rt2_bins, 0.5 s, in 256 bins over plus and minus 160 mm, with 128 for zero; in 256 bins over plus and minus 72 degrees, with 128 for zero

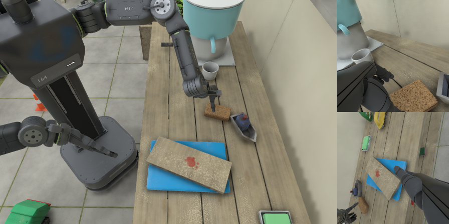R 474 -17 221, 8 99 -12, 63 -14 -76, 24, tips 47 87 63, 22 121 81, 4 126 90, -15 122 82, -34 105 70. L 584 425 77, 39 13 -91, 44 -90 6, 78, tips 13 7 104, 17 -83 106, 3 -85 105, -10 -86 103, -23 -83 88. Camera 869 -124 805, -43 41 -80, 70 71 -2

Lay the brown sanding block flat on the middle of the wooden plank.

0 128 128 128 128 128 128 180 128 128 128 128 128 128 128 128 128 128 128 128 128 128 128 139 133 97 129 127 127 34 128 126 128 128 129 128 128 130 128 128 130 128 128 130 129
